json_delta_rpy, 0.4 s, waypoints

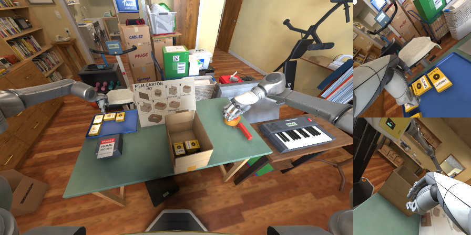R 555 -273 1032, -3 30 -95, -30 91 30, 10, tips 16 37 134, 25 63 135, 6 64 135, -11 64 131. L 750 485 921, -3 8 -100, -98 -19 2, 42, tips 12 -10 134, 16 -91 135, 7 -47 80, -11 -44 71. Base. Head 0 46. Camera 137 0 1466, 69 0 -72, 0 -100 0

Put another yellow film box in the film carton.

{"right": {"position": {"x": 0.0, "y": 0.0, "z": -0.1}, "rotation": {"roll": 0.1, "pitch": 0.0, "yaw": 0.0}, "thumb": {"thumb_x": -0.2, "thumb_y": 0.0, "thumb_z": 0.0}, "index": {"index_x": 0.0, "index_y": -0.1, "index_z": 0.0}, "middle": {"middle_x": 0.0, "middle_y": 0.6, "middle_z": 0.4}, "ring": {"ring_x": 0.0, "ring_y": 0.1, "ring_z": 0.0}}, "left": {"position": {"x": 13.2, "y": 22.9, "z": -7.8}, "rotation": {"roll": 0.0, "pitch": -1.1, "yaw": -0.3}, "grip": 0.40, "thumb": {"thumb_x": 0.0, "thumb_y": -1.0, "thumb_z": 0.0}, "index": {"index_x": 0.0, "index_y": -0.1, "index_z": 0.0}, "middle": {"middle_x": 0.0, "middle_y": -0.1, "middle_z": -0.4}, "ring": {"ring_x": 0.0, "ring_y": -0.3, "ring_z": -0.8}}}
